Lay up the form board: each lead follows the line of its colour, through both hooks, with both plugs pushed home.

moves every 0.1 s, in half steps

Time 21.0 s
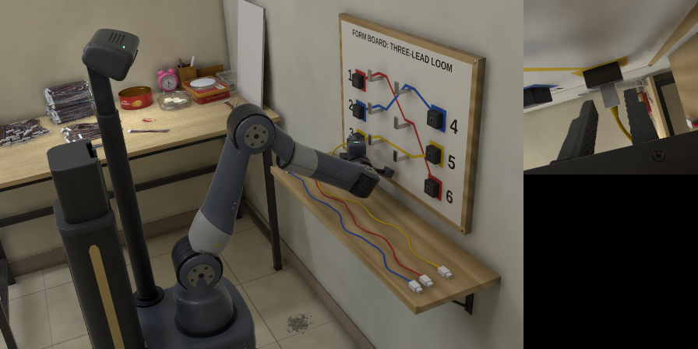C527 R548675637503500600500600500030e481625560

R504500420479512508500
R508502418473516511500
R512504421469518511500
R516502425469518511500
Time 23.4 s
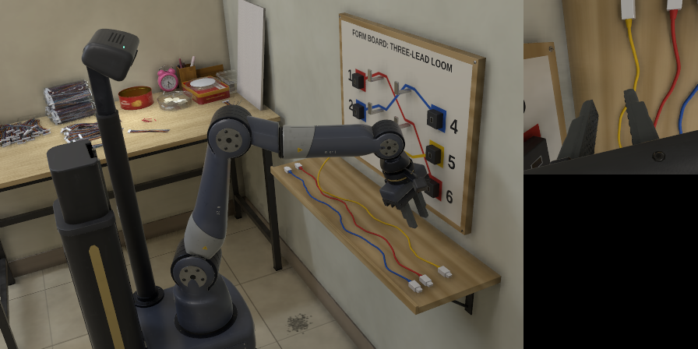C527 R575686544533594501423527442030e472621548

R522526444469522509500
R520530446471522509500
R520532448473522509500
R516530457475518507500
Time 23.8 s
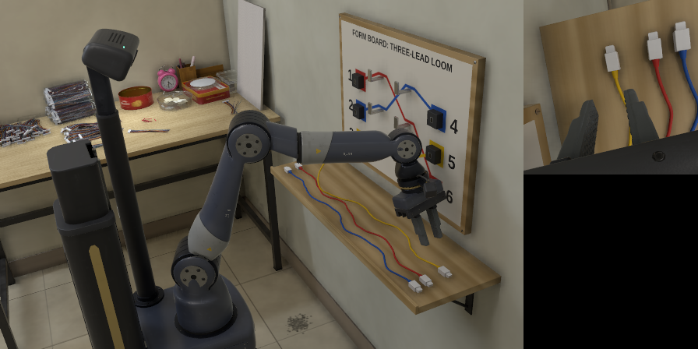C527 R580692532524594476413510452030e482626548

R514528465477516506500
R506516479486510503500
hold
hold
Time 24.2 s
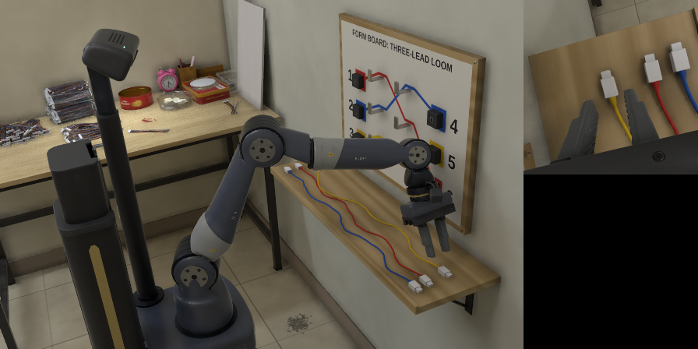C527 R582696527519591464409503458030e488629549

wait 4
R498500502
hold
hold
hold
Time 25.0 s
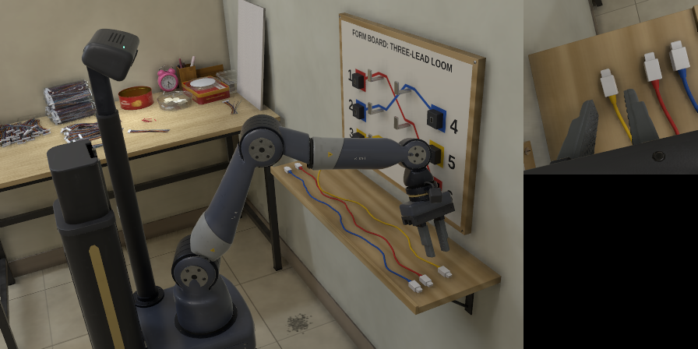C527 R581696527519591464409503458030e487628549

R503512492500500502500
R505526486497500506500
R506534484497502506500
R505534486
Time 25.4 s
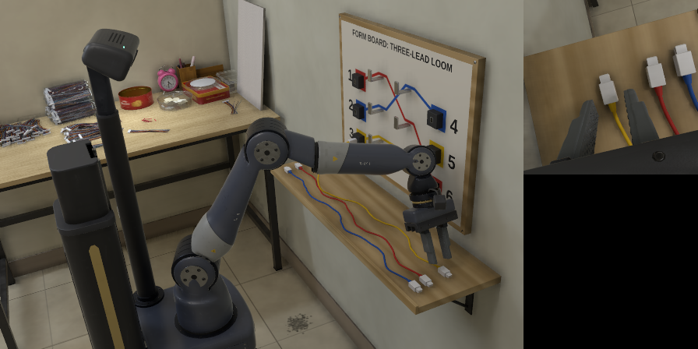C527 R582700525517591463409500458030e491630548

R505528488
R503520492
R500508496
R498502498
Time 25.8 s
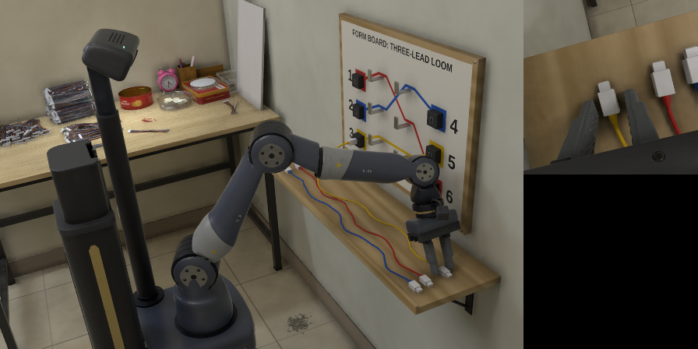C527 R584706523516591463409499459030e493632548

hold
R498498500500500500470
hold
hold
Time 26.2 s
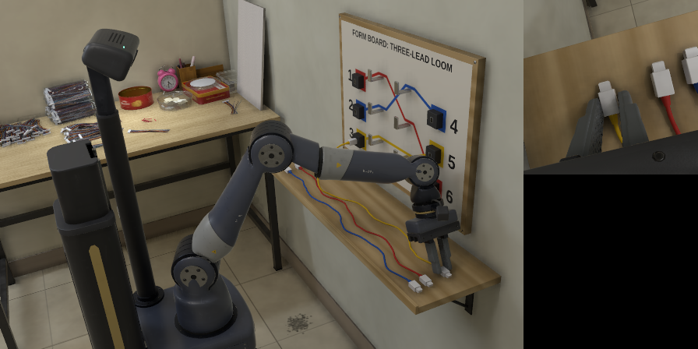C527 R583706523516591463409499459016e492632548

hold
hold
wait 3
R494476501498500500500
R488452503496496502500
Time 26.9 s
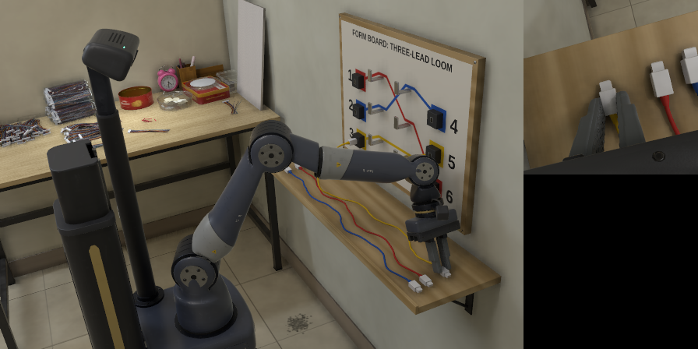C527 R583704523516591462409499459015e492631548

R483442504488488503500
R483444504479482506500
R483448506475478507500
R481456506473476507500
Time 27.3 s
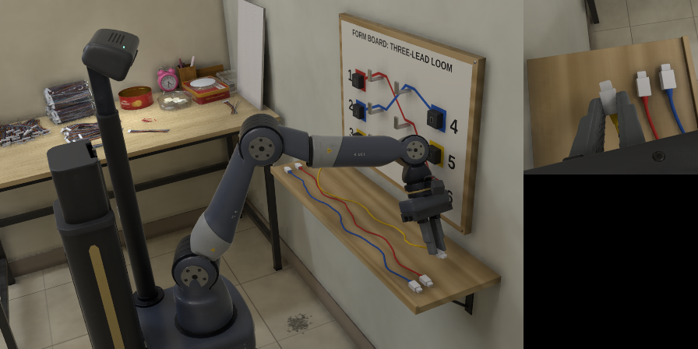C527 R580692524518586453415489449015e486628550

R481458510471476507500
R483460512473476507500
R482462514473476507500
R482460516473476509500
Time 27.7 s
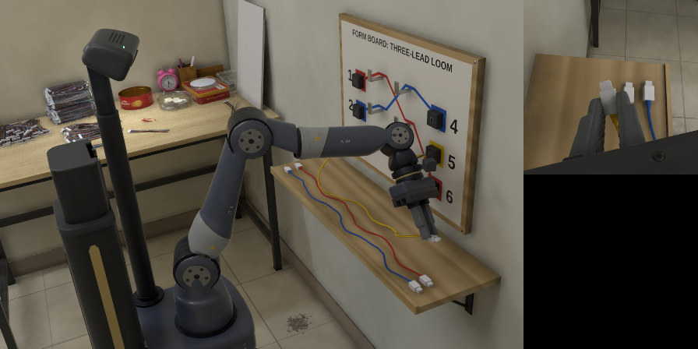C527 R576683527523576439426473438015e480624554

R482462520473478509500
R484464520473478509500
R486464521471478509500
R488466523471478509500
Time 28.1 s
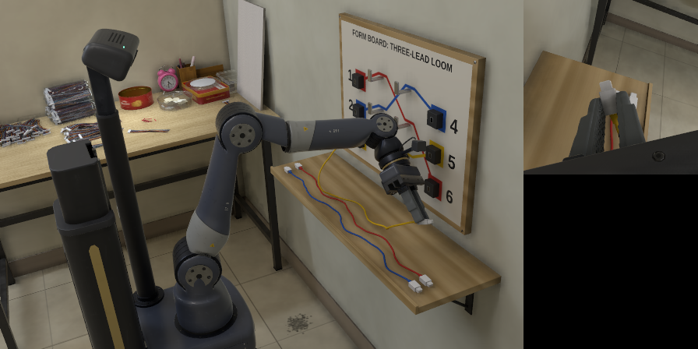C527 R573676531529566430438457434015e474622557

R487466527471478509500
R489466529473478509500
R491468529473478509500
R493468529471480509500
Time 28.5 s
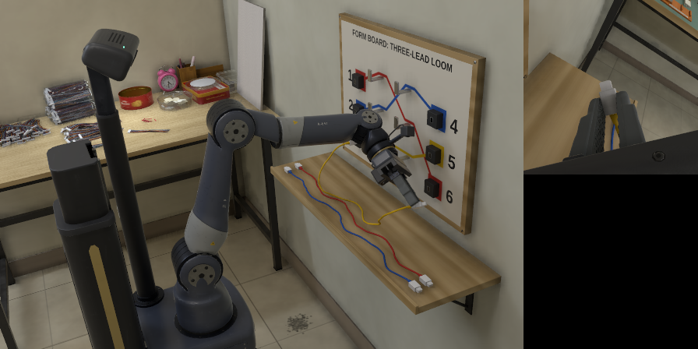C527 R570668538538551422455437437015e470621559

R495468532471480511500
R496472534471480511500
R496472534471480509500
R498472534471480509500
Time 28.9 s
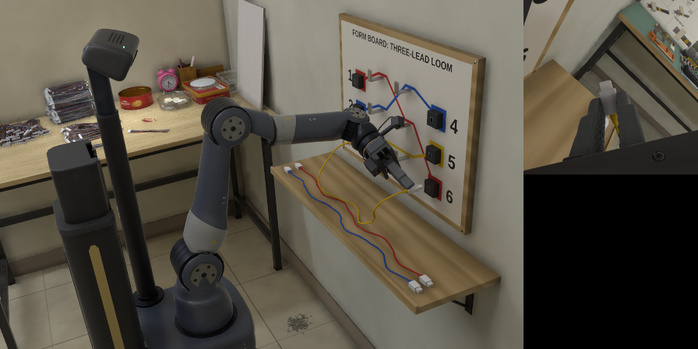C527 R569662545546536419469421447015e467620561

R501474532469480509500
R503474532469482509500
R503476532471482511500
R505478531471482511500
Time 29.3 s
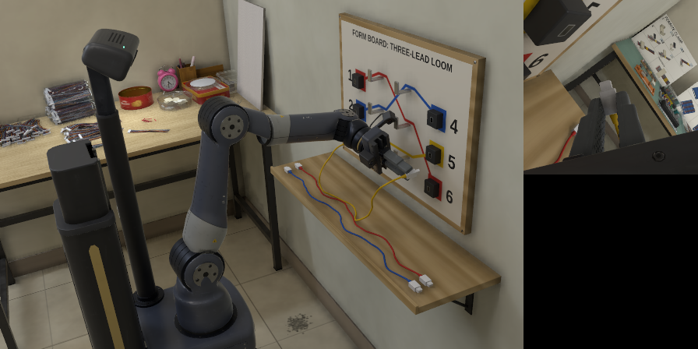C527 R570657553555522420483409463015e466620563

R507480529469480509500
R509484525469480509500
R512488521469482509500
R514490518471482509500
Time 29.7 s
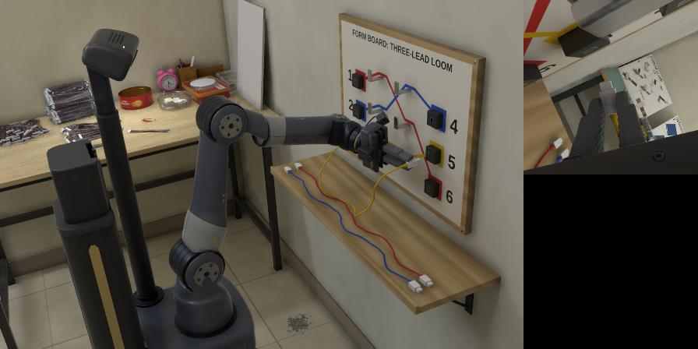C527 R572653558565508425493401484015e465620564

R515494514473482509500
R513494507477486508500
R508496503485492505500
hold
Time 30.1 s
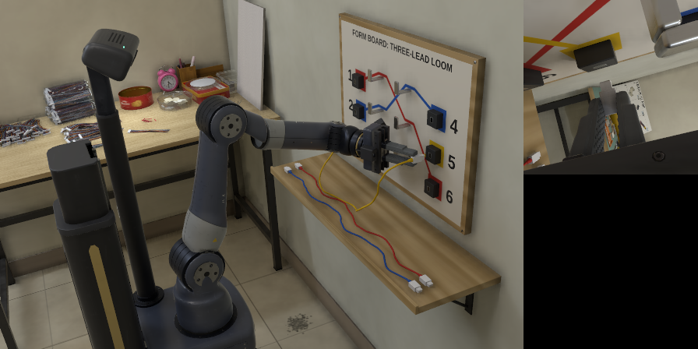C527 R575652561572500431500400500015e465620563

R500500500
hold
hold
hold
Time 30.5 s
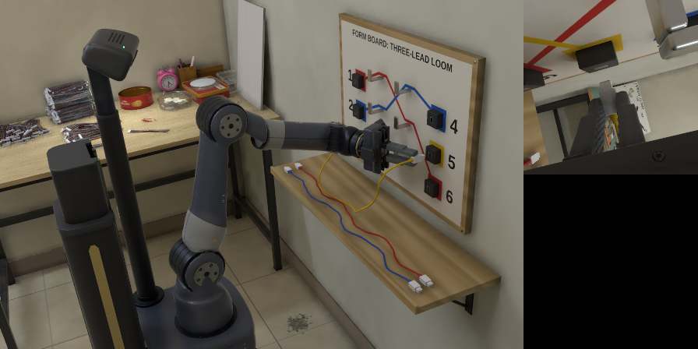C527 R575652561572500431500400501015e465620563

hold
hold
hold
hold
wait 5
